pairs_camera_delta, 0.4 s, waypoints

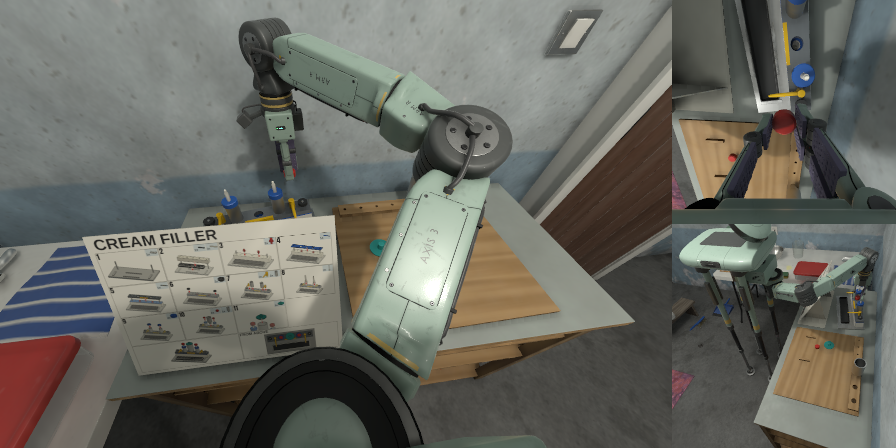R -117 -137 575, 0 69 72, -19 -71 68, 27. Base. Head -7 47. Camera 1341, 0 -68 -73

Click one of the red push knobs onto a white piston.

position x=-44 y=-15 z=+8 rotation rx=+0.6 ry=-4.4 rz=-4.9 grip=-27 | head pan=+0.1 tilt=+0.0
